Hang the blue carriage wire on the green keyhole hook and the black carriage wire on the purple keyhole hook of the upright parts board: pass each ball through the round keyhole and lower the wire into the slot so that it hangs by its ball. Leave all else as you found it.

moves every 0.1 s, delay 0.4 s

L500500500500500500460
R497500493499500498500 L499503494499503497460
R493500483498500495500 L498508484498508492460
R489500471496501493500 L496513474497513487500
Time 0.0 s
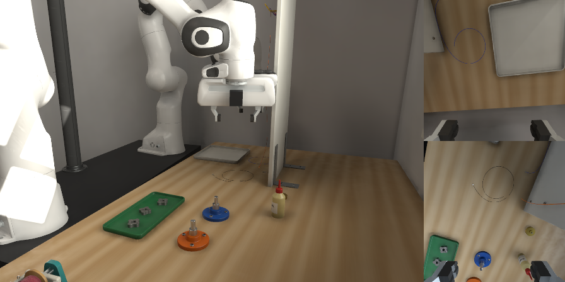C514 R517534447501599515600500492080e411431421 L542542546503599488415508551080e448429587

R486500463495501491500 L496517466497518484500
R484500459495501489500 L496521458498522483460
R483500459494501489500 L497523450500526482470
R485500461494501490500 L500525446503529486500
R487500466495501491500 L503524444506530492500
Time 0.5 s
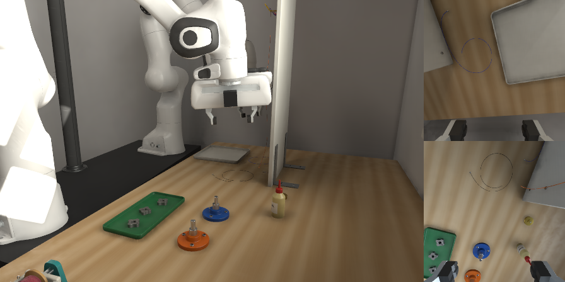C514 R514534438510599511599491491080e406430419 L542546538514598484425522563050e450429587

R489500472496501493500 L506523446508531494500
R491500478497501495500 L507522451509533491500
R495500485498500497500 L506521455509532488500
R498501494499500499500 L505519462509529486500
L505517470508525486500
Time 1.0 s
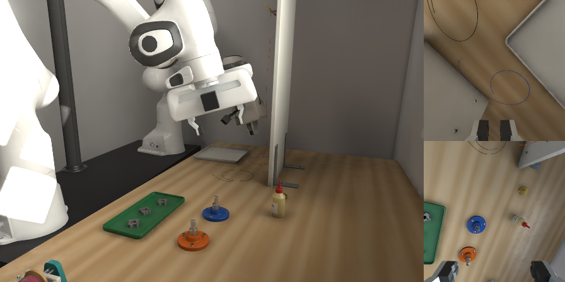C514 R505534417530595501595470492080e389429416 L542560508526594477480529594010e474433569

L504514474508521486500
L504512479507517487500
L504509483505513489500
R500499500 L503506490503509493500
hold
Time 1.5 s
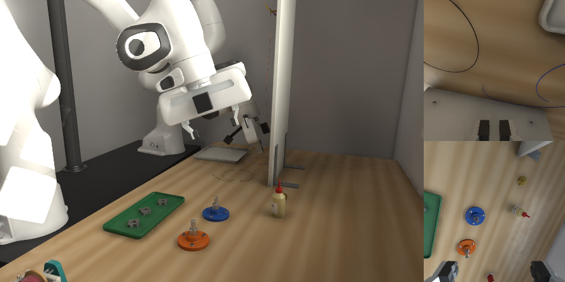C514 R503534413533594499594467492080e387429416 L544570488536591477534510593010e476443545

hold
hold
hold
L503507498
L507513496
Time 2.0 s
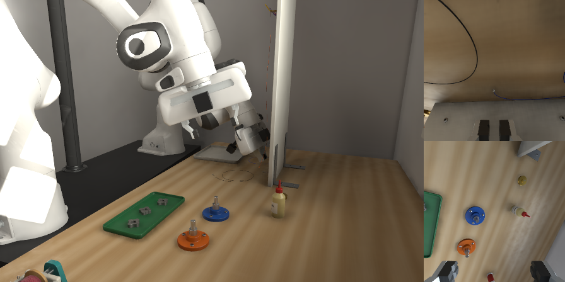C514 R503534413533595499594467492080e387429416 L545573483542588476548501588010e471448536

L507514496501499500500
L504512498
L502510498
L502510500
L501507499
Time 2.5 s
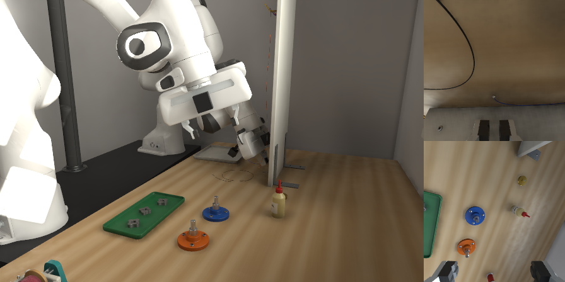C514 R503534413533595499594467492080e387429416 L547577482542588477547500588010e473452532

L500506499
L501504500
hold
L500502500
hold
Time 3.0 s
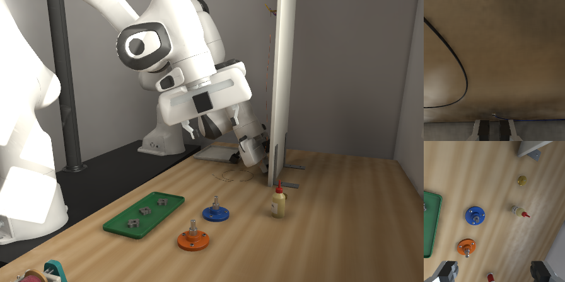C514 R503534413533595499594467492080e387429416 L548582482542588478547500588010e475455529

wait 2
L500501500
L500500500500500499496
hold
L500500500500500500500
L501500500
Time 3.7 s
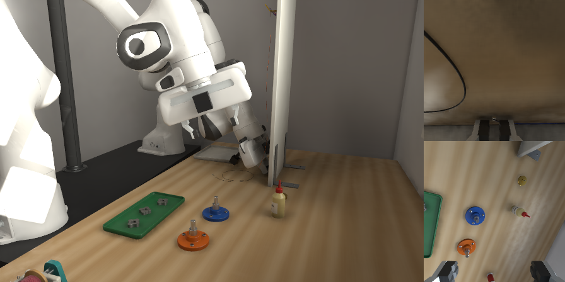C514 R503534413533595499594467492080e387429416 L548582482542588477547500588010e475456529

L500500500
L496501503501500503500
L492501507503499506500
L488501511504498509500
L485501512505498510500
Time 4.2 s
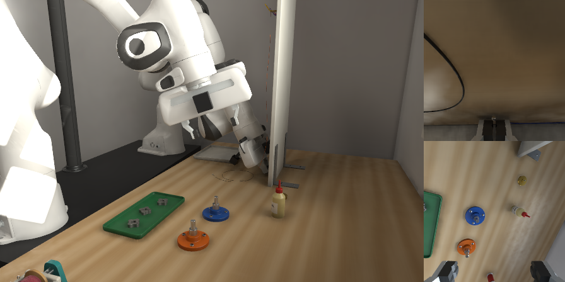C514 R503534413533595499594467492080e387429416 L548582482543588478547500588003e475456528

L485501514505498511500
L485501513505499511500
L487501511504499510500
L489500509504499508507
L494500505
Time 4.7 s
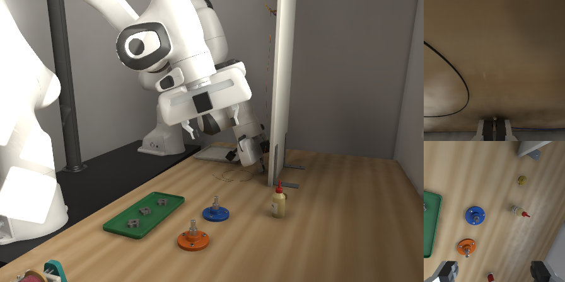C514 R503534413533595499594467492080e387429416 L543583486531594485544500590003e481449539

hold
hold
hold
L500500500500500501500
hold
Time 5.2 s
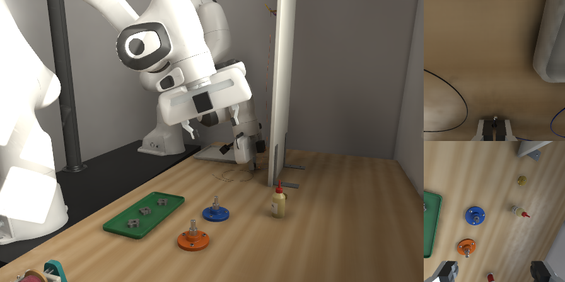C514 R503534413533595499594467492080e387429416 L538583491519598491543500590003e485446546

hold
L502500499502498504500
L503500499503496507500
L504500499503496508500
L501500499503496508500
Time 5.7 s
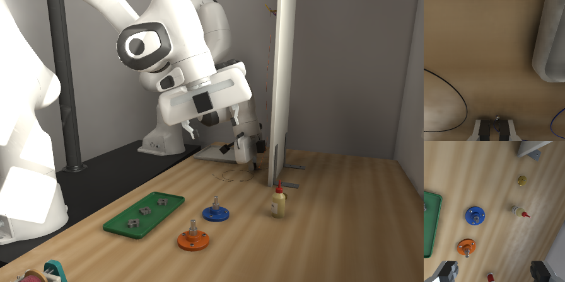C514 R503534413533595499594467492080e387429416 L538583491518598491543500590009e485446547

L502500499502497507500
L502500499502498506500
L501500499502498505500
L500500499502498504500
hold
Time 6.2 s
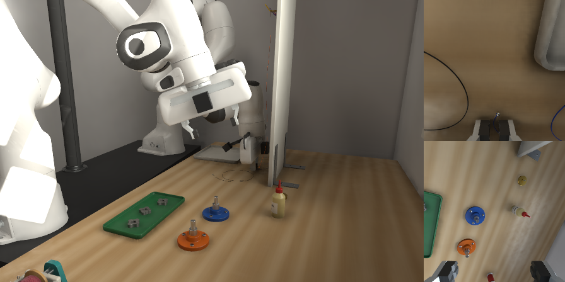C514 R503534413533595499594467492080e387429416 L539583490508600497537500593009e489446549

L501501500
L500502500
L500502500
hold
hold
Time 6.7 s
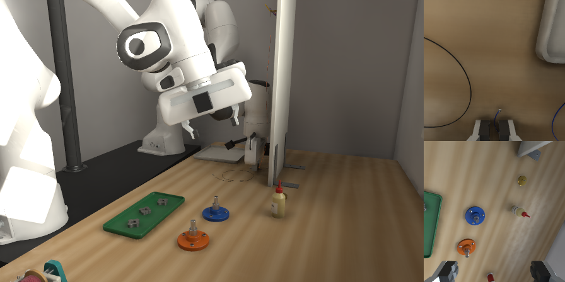C514 R503534413533595499594467492080e387429416 L540583490500600500534500594009e491447550

L500501500500500500491
hold
L500500500
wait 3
L498495501500503500500
L494486502499508500500
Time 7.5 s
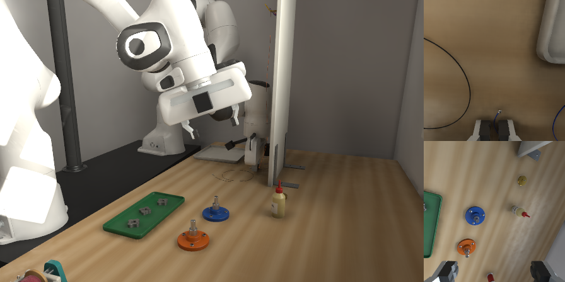C514 R503534413533595499594467492080e387429416 L540583490500600500534500594000e492447550

L491479504498514499500
L490477505498520498500
L489478506498525498500
L488480506498530497500
L489482506498533496500
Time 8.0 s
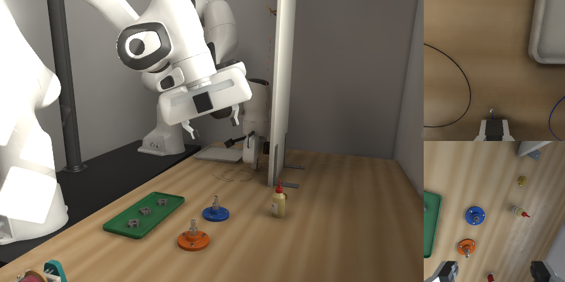C514 R503534413533595499594467492080e387429416 L538579491500600499542501591000e489444554

L489484506498535495500
L490486506498536495500
L490488506499536494500
L491489505500536492500
L491488505500536491500
